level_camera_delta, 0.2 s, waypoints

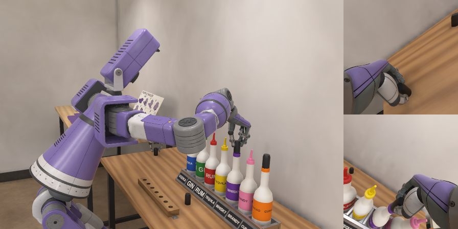R 277 393 1244, 0 100 0, 90 0 43, 18, tips 16 28 125, 24 61 126, 6 61 125, -10 43 56. L -91 664 1938, 0 100 0, -90 0 -44, 30, tips 16 -22 124, 23 -66 126, 6 -69 125, -10 -40 66. Base. Camera 703, 0 22 98, 100 -2 0

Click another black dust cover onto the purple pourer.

R500501500499499500486t502527491i498485495m499488495r500500500 L500499500500501500492t499496500i500506500m500504500r500499500 B500500500
